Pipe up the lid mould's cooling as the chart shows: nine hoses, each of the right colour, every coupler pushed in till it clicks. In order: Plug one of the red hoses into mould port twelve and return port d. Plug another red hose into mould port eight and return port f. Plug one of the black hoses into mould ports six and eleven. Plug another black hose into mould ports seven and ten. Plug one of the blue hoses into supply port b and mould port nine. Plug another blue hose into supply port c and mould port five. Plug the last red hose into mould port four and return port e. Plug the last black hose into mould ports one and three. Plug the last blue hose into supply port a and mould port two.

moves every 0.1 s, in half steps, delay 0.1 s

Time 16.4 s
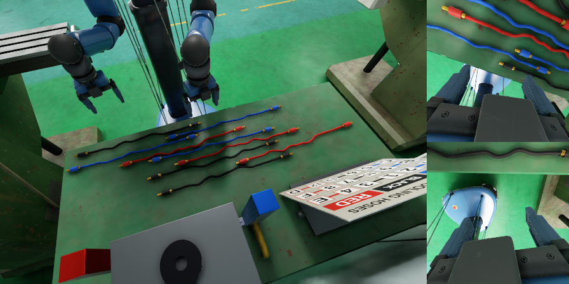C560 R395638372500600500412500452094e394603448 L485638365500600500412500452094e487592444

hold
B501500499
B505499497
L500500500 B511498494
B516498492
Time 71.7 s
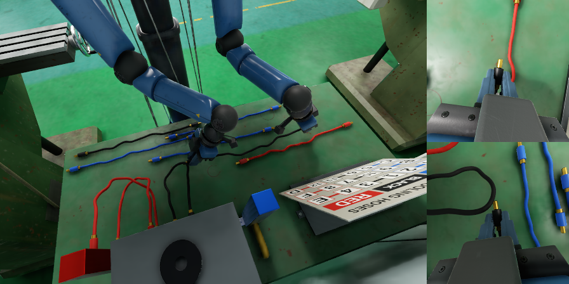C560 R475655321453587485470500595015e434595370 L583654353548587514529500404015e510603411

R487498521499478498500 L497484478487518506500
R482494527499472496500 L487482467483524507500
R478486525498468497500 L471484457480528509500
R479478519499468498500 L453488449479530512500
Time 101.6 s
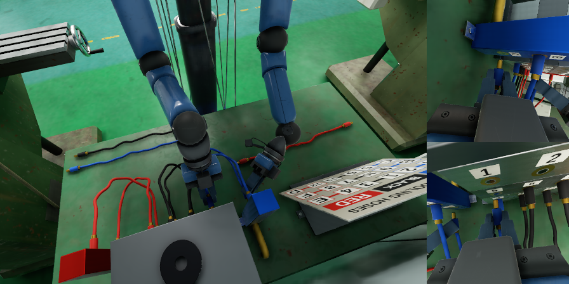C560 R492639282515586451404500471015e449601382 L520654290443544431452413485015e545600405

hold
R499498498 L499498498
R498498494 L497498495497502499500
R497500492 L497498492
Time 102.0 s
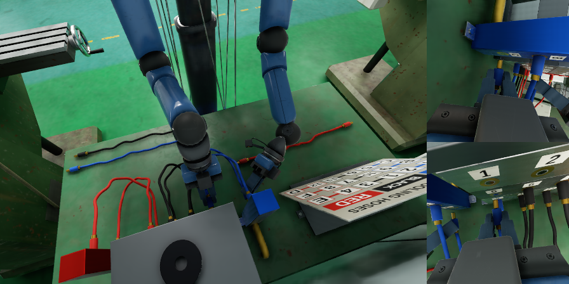C560 R492639282515586452404500471015e449601381 L519654290442543431452413486015e545599404

R498500489501502502500 L500498490
R501500487 L503500486
R504500485500500500500 L503500483
R505500479 L505498479
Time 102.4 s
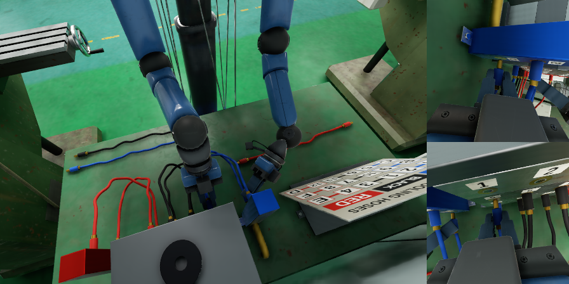C560 R492640279514587452404500471015e450601379 L520654287442543431452413486015e546598401

R508498473 L508500476
R509500467 L510498469
R510500462 L513498462
R511500459 L513498462
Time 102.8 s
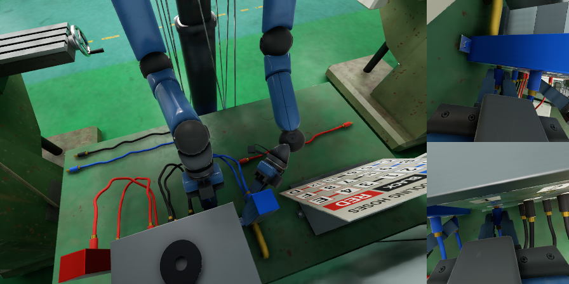C560 R493639276514587453404500471015e452599374 L521654284441543432452413486015e547595395

R511500459 L512500460
L510500464
R510500462
hold
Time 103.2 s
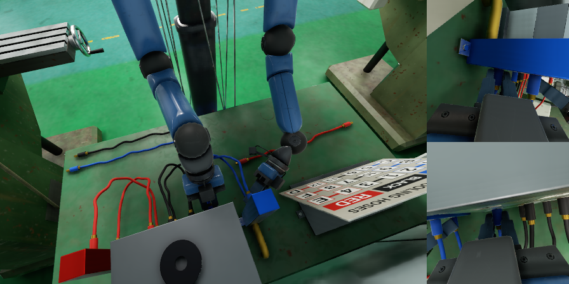C560 R493639276514588455404500471015e453598372 L521654283441544432452413486015e547594392

hold
R507500471 L508498476
R505500482 L504498485
R501500494 L501498497
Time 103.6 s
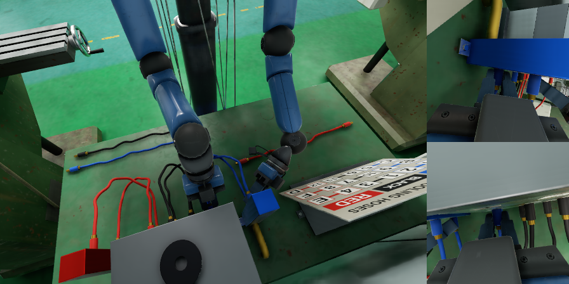C560 R493639276514588454404500471015e452599373 L521654283441544432452413486015e547595394

R498500504 L499498506
R497500507 L498498508
R497500507
hold
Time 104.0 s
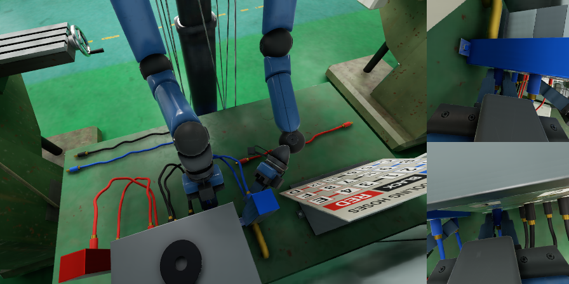C560 R493640276515586452404500471015e451600376 L521654283442543431452413486015e547597397

hold
R497500507501500502514 L500498507500500500514
hold
hold
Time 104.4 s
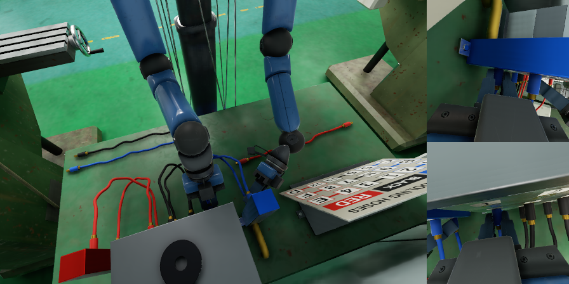C560 R493640276515586451404500471015e451600376 L521654283442543431452413486015e546597397

hold
L500498507
hold
R501496502 L504498502
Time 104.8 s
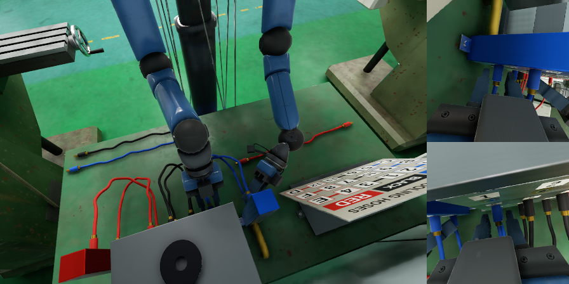C560 R492639277514586452404499471029e451600377 L521654285442543431452413486029e546597398

R499486506 L508494509
R498476516500504500500 L520490523502498499500
R501468526500508500500 L536484536505492497500
R506470534500514500500 L553486546511486495500
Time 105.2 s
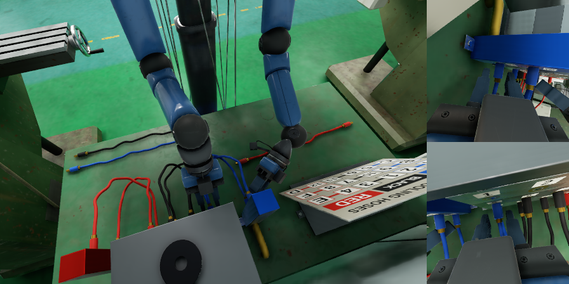C560 R492635280513587451403500474029e450601379 L526652289445545430451414483029e547600405

R515480536500522500500 L564492548514480493500
R521490534500526500500 L570498546518474490500
R524496532500528500500 L572502545519470489500
R524500532500530500500 L575504546519470489500
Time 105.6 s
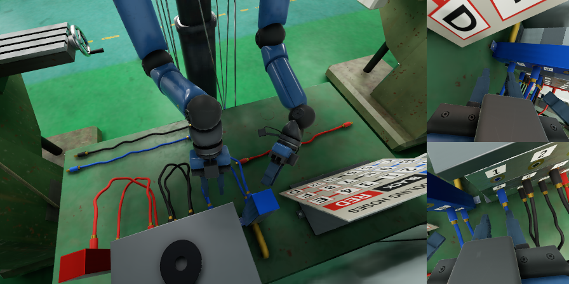C560 R497632288503586450400500493029e452601382 L541651300462558428451421463029e546603419

R523500533500530500500 L574504549522470490500
R524502535501530502507 L574506549522470490507
R526502535501530502500 L574506549521470488500
R526502535500530500500 L574506549521472488500
